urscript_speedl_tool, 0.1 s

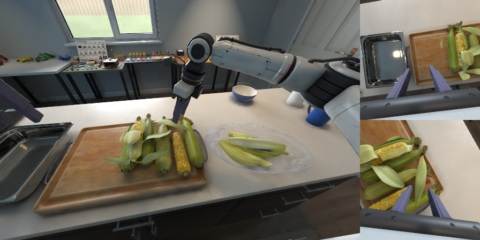R -5 322 397, -23 97 12, 46 0 89, 50. L -381 189 227, -3 98 21, 99 -1 16, 58. Base. Head -12 41. Camera 450, 0 66 75, 100 0 0

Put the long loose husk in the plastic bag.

speedl(in_tool([-0.001, -0.002, 0.146, 0.00, 0.00, 0.00]), a=5) # right
rq_move(155) # right
speedl(in_tool([0.000, 0.000, 0.000, 0.00, 0.00, 0.00]), a=5) # left
rq_move(140) # left
set_base([0.000, 0.000, 0.00])
set_head([0.00, 0.00])
